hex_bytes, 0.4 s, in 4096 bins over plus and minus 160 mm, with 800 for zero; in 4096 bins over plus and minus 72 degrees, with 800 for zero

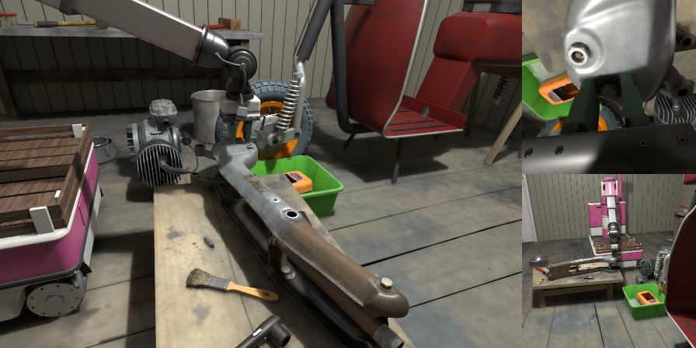R -44 295 755, 0 100 1, -96 0 -29, 27. Camera 666, 2 47 88, 100 -4 0

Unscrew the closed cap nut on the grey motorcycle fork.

8008008007FF80BCA8B60
